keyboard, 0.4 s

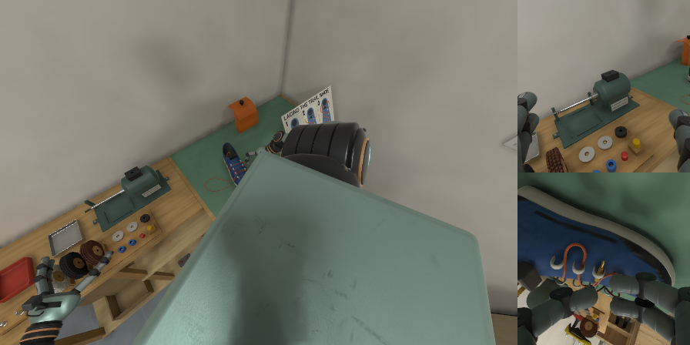R -49 752 519, -68 72 -12, 62 48 -62, 10, tips 0 -14 130, 12 13 131, -12 13 131. L -538 574 59, -20 19 96, 97 20 16, 126, tips 0 75 145, 12 -74 147, -12 -74 147. Base. Head -62 57. Camera 1649, 0 84 54, 100 0 0

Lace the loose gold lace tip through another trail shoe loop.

R> a15 f29 w8 x1
